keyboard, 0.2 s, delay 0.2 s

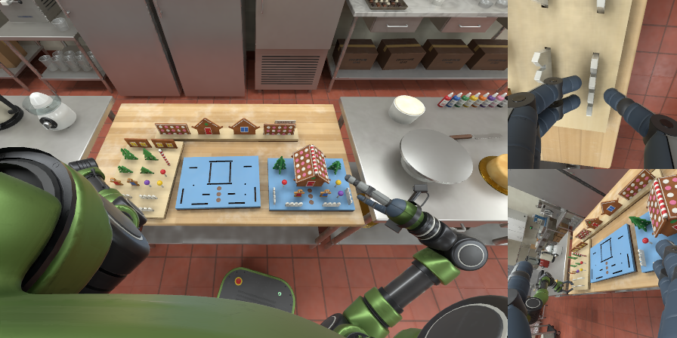R 285 526 253, -57 36 74, 60 80 7, 126, tips 0 -75 146, 12 74 147, -12 74 147. L -611 887 337, 0 100 8, -3 8 -100, 24, tips 0 21 145, 12 -20 146, -12 -20 146. Base. Camera 1795, 0 86 51, 100 0 0

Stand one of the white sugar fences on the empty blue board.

L> f1
